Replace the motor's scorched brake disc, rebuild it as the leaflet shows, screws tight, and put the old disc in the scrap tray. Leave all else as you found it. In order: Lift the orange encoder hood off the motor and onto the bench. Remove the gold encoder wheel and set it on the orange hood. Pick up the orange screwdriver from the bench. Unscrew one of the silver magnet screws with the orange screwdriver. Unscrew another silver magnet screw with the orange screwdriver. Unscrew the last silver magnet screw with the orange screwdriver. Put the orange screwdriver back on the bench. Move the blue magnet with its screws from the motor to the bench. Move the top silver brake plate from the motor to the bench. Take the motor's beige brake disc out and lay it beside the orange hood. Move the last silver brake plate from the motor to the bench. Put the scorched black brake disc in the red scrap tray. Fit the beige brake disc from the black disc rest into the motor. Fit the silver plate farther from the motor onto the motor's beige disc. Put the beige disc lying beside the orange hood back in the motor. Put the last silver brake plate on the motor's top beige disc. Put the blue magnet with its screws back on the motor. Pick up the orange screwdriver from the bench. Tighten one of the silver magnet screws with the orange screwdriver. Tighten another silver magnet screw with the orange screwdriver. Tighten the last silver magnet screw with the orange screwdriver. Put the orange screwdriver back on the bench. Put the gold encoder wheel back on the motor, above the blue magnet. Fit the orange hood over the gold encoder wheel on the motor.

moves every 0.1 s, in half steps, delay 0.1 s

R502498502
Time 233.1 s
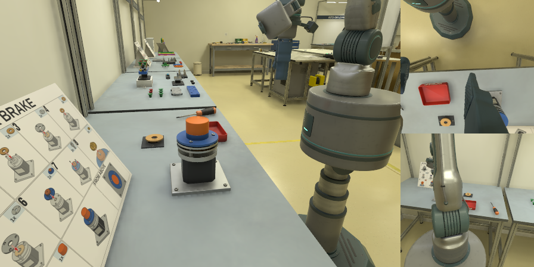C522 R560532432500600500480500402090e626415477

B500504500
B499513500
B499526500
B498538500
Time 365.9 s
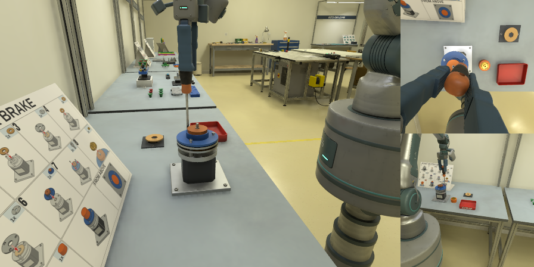C522 R494522408498600499515501599032e585427422

R502498500
R504494499500510500500
R509494496500550500500
R515494493500592500500
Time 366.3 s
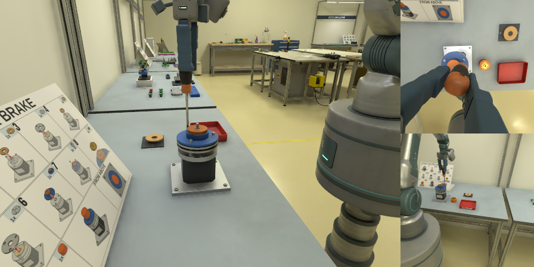C522 R494521407498600500531501595032e585427421

R514494489500612500500
R509496486500616500500
R505498485500616500500
R503496485500614500500
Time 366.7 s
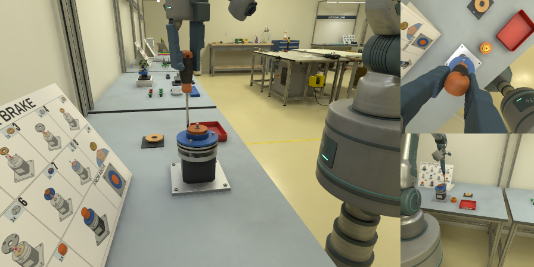C522 R496521404499600502593501538032e586427420

R501496485498614500500
R497496486498616500500
R494498489500616500500
R490498490500616502500
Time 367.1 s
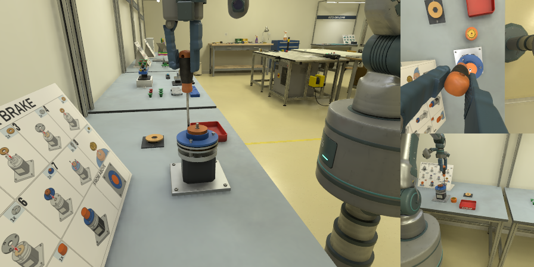C522 R495521401501600502588500453032e584428418

R489498494500616502500
R485498497500616502500
R486498501500616502500
R487496505500616502500
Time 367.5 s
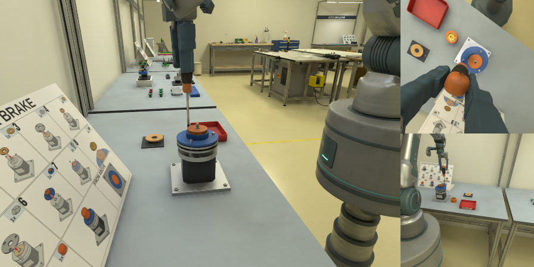C522 R491521399502600501519501402032e580431418

R489496508500616502500
R490496512500616502500
R491498514500616500500
R493498516500616500500
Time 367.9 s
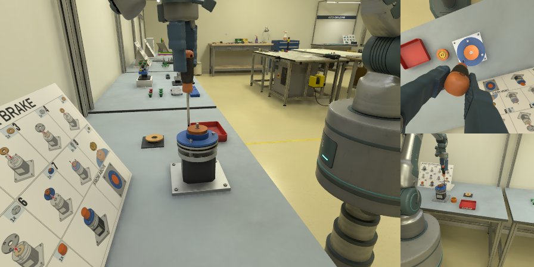C522 R488521401503600499436501424032e578432419

R497498517502616502500
R502496518502616502500
R505496517502614502500
R507496517502610500500
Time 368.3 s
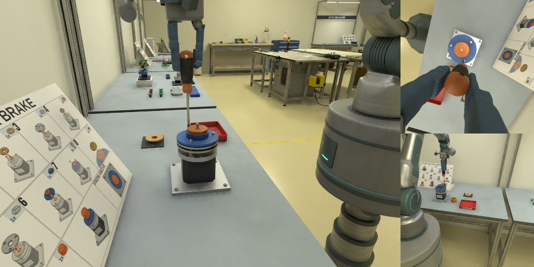C522 R488521405501600498400501501032e579432421

R509498513500588500500
R508498509500558500500
R505500505502530500500
R502504502502504498500
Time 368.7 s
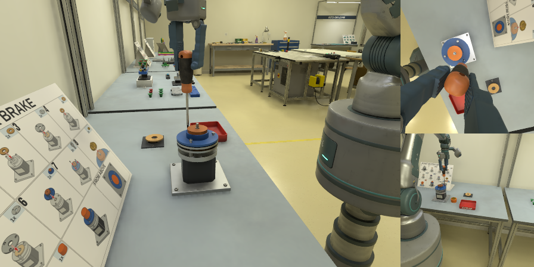C522 R489521407500600498412501548032e580431421

R500502498500470498500
R499498494500438500500
R500498490498412500500
R499498486498394500500
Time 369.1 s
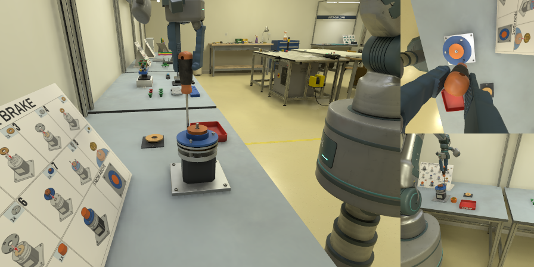C522 R488522405501600499400501507032e578432420

R503498485498388498500
R505498485498386498500
R509498486498386498500
R512498487498386498500
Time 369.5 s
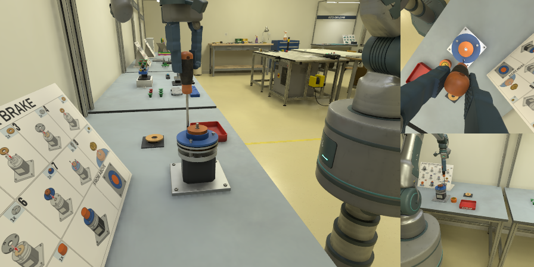C522 R488522401502600500430501429032e578432418

R515498491498386498500
R517498495498388498500
R518498497498388498500
R520498500500386498500
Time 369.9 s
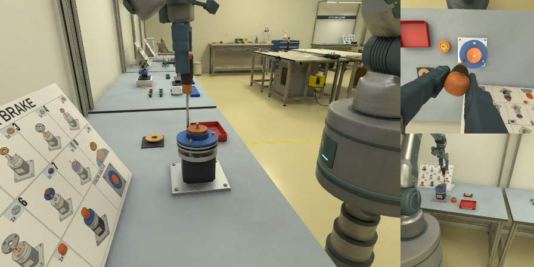C522 R491522399501600501509501400032e580431418

R519498502500386498500
R518498507500386498500
R516498509500386498500
R515498513500386498500
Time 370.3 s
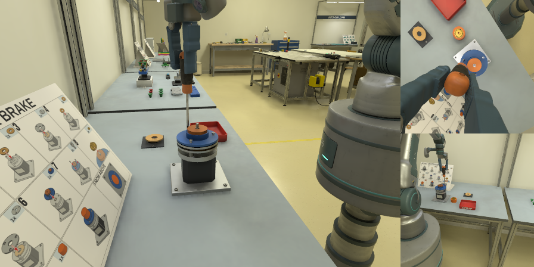C522 R494522400500600502582501443032e584428418

R513498514500386498500
R509498517500386500500
R505498517500386500500
R502498518500388500500
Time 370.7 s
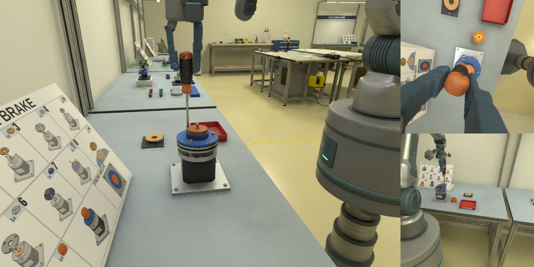C522 R496522404498600500597502526032e586427420

R499498516502388500500
R497498515502386502500
R493500514500386502500
R490500512500394500500
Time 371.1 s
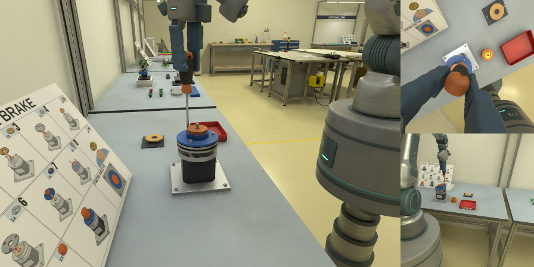C522 R495522407498600499543501590032e585427422

R493500505500434500500
R500500502500478502500
hold
R504500499500500502500
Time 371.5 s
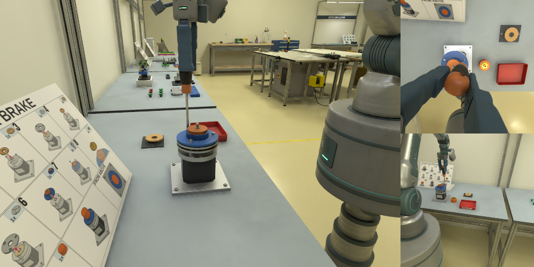C522 R494522408499600499515501599032e584427422

hold
R502496500
R504494501500508500500
R509492496500550500500
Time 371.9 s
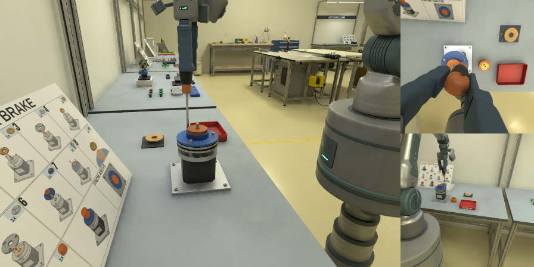C522 R494522407499600499517501599032e585427422

R515494491500594502500
R514494487500614502500
R510496488500616500500
R506498487500614498500
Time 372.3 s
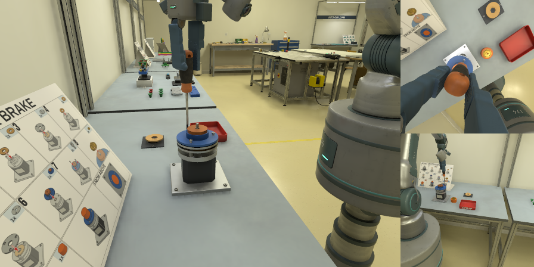C522 R496521405498600501582501557032e586426420

R503498485498614498500
R499496484498616500500
R497496486500616500500
R494496489500616502500
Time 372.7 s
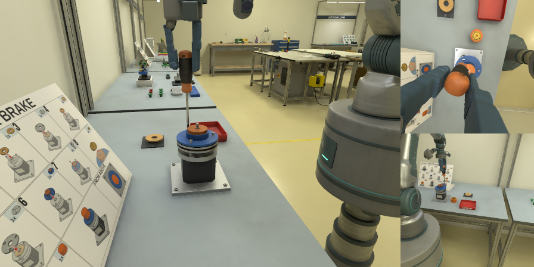C522 R495521401500600502596500473032e584428419

R490498492500616502500
R489498494500616502500
R487496496500616500500
R486498501500616500500
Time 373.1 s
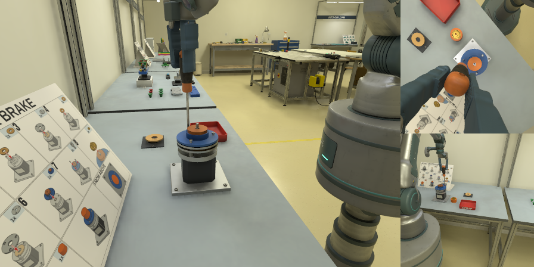C522 R492521399502600502540501408032e581430418

R485498505500616502500
R487498509500616502500
R490498512500616502500
R491498516502616502500
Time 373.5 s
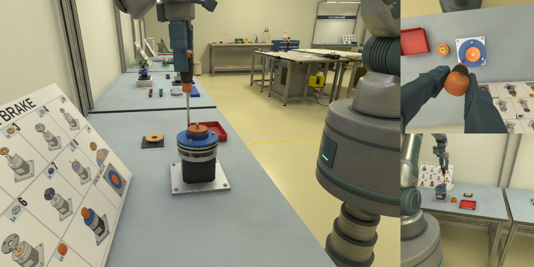C522 R489521401503600499454501411032e578432418

R493498518502616502500
R497498517502616502500
R502498518502616502500
R507496517502616500500
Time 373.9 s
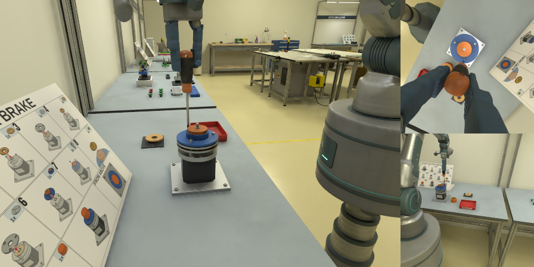C522 R487521404502600498402501479032e578432420

R509496517502610500500
R509496513502586500500
R508498509502558500500
R505500505502530500500
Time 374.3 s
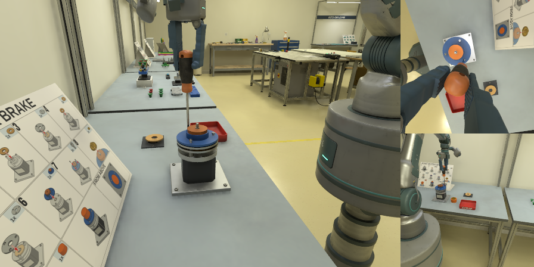C522 R489521407500600498410501544032e580431421

R504502501500504500500
R502502498500470500500
R499502494500438498500
R496502491500412498500
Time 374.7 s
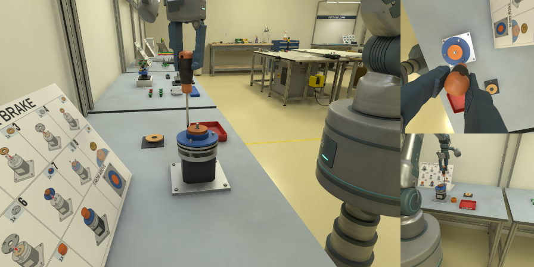C522 R488521406500600498404501526032e579431421

R499500486500394498500
R503500485498386498500
R507500484498384498500
R509500486498384498500
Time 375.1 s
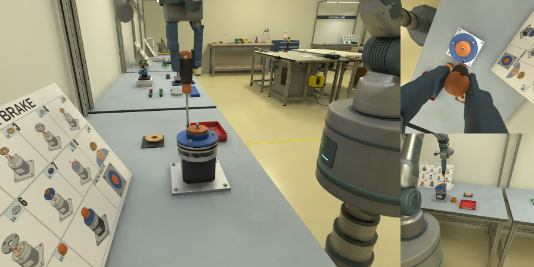C522 R487521402502600500415501447032e578433419

R514500487498384498500
R517500491498384498500
R517498493498386498500
R520498496500386498500
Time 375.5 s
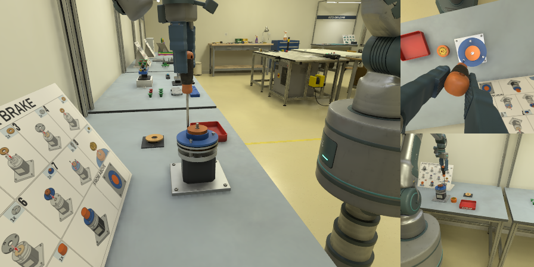C522 R490522400501600501487501401032e580431418

R520498498500386498500
R519498504499386496500
R518498507499386496500
R516498511500388498500
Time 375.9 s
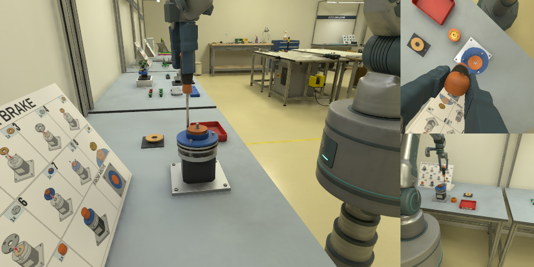C522 R493522400500600502568501427032e583429418

R517498513500388498500
R513498514502386498500
R509498517502386498500
R505498517500386498500
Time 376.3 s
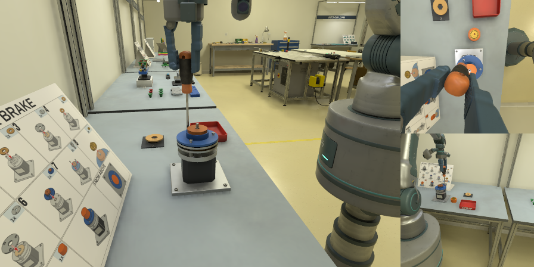C522 R496522402499600501600501504032e586427419

R504498520500386500500
R500498518500386500500
R495498515502386500500
R492498512502386500500
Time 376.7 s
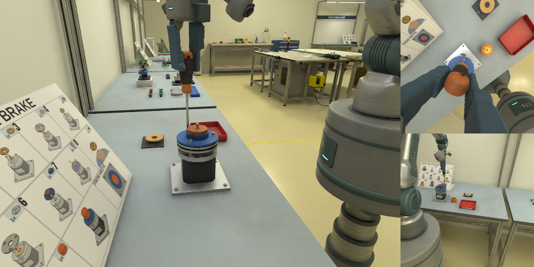C522 R495522406499600499561501579032e585427421

R492500510500394502500
R495500507500436502500
R500500502500478502500
hold
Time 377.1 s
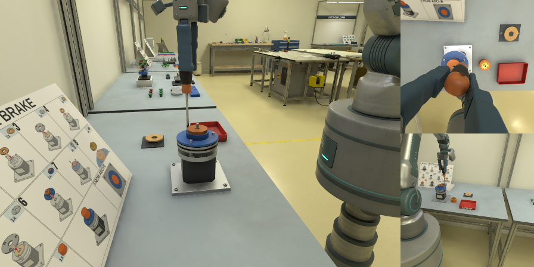C522 R494522407499600499515501599032e584428422

hold
R502496502
R504494501500510500500
R509492496500550500500
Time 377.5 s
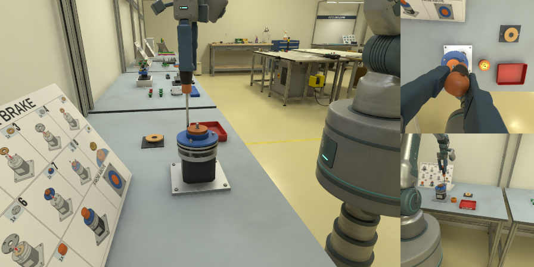C522 R494521407499600499517501598032e584427422

R515492491500594502500
R514494487500612502500
R511496486500614500500
R506498487500616498500
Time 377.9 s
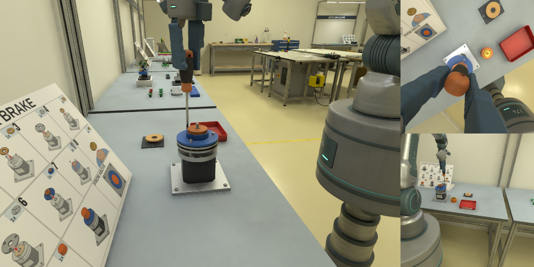C522 R496521405498600501582501558032e587426420

R501498485500616500500
R499498484500616500500
R497496486500616500500
R494496489498616500500
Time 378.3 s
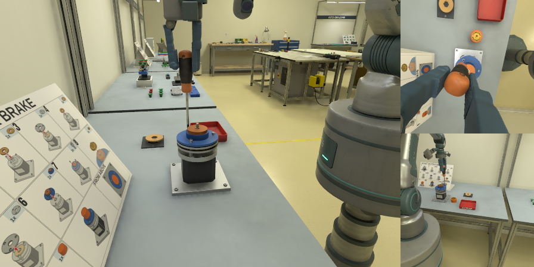C522 R495521401500600502596500473032e584428418

R490498492500616502500
R487498494500616502500
R485498497500616502500
R486498501500616502500
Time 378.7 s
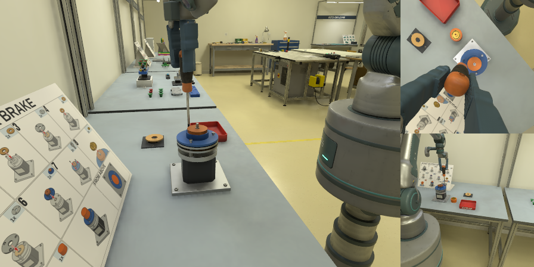C522 R492521399502600502540501408032e581431418

R487498505500616502500
R487498509500616502500
R488498513500616502500
R491498516502616502500
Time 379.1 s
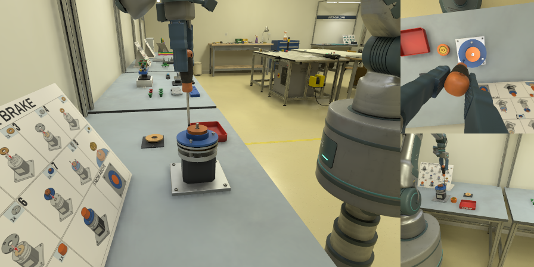C522 R489521401503600500454501411032e578433418

R495498517502614502500
R500498518502614502500
R502498518502616502500
R506498519502616500500
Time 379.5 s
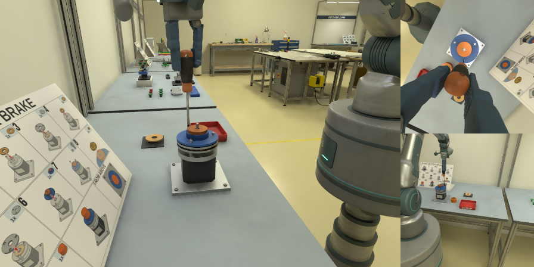C522 R487521404502600498402501479032e578432420

R507498517502612500500
R511498512502588500500
R510498508502558500500
R507502505502528498500
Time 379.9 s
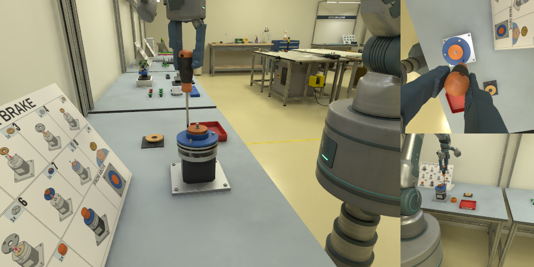C522 R489521407500600497410501544032e580430422

R502504502500504498500
R499502496500470500500
R498502492498438500500
R498500488498410498500
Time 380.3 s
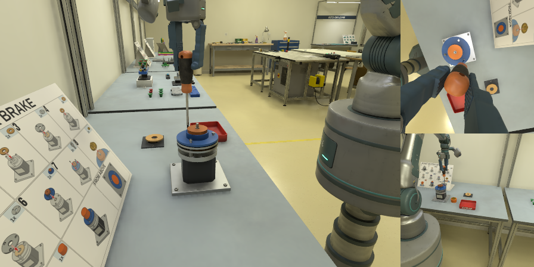C522 R488522406500600498403501526032e579431421

R497498486498394498500
R503498483498386498500
R507498482498384500500
R511498484498384498500
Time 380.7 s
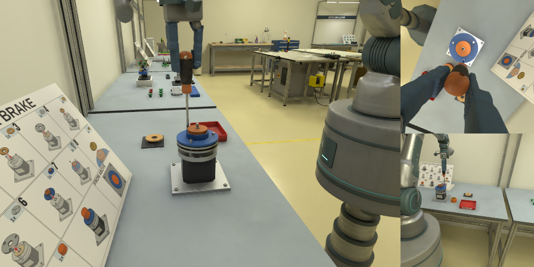C522 R487522402501600500416501446032e578432419

R514498487498386498500
R515498491498388498500
R517498493498386498500
R518498497498386498500
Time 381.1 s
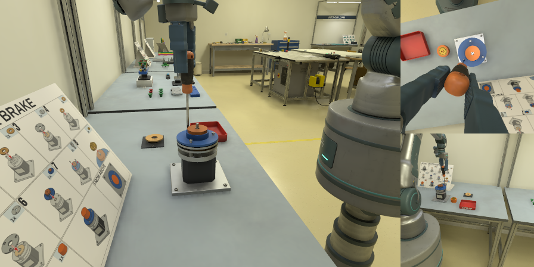C522 R490522400501600501488501401032e580431418

R518498500498386498500
R519498502498386498500
R519498504500386498500
R518498509500386498500
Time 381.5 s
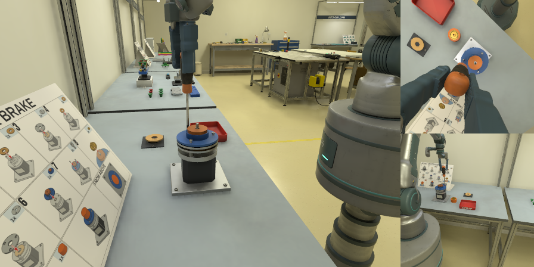C522 R494522400500600502568502427032e583429418

R515498513500386498500
R511498516500388498500
R509498517500388498500
R505498517500386500500
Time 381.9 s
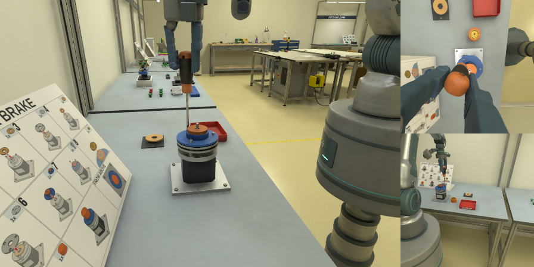C522 R496521403499600501600501504032e586427420

R503498518500386500500
R499498516502386500500
R495498515502386502500
R493500514500386502500
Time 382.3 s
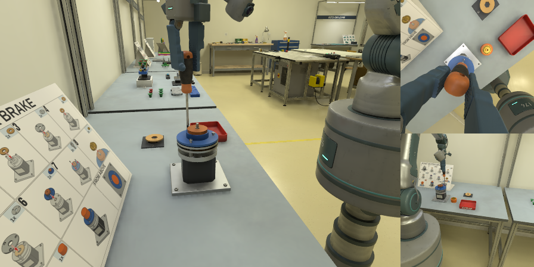C522 R495521406499600499561501579032e586427421

R490500512500394502500
R495500505500434502500
R500500502500478502500
hold
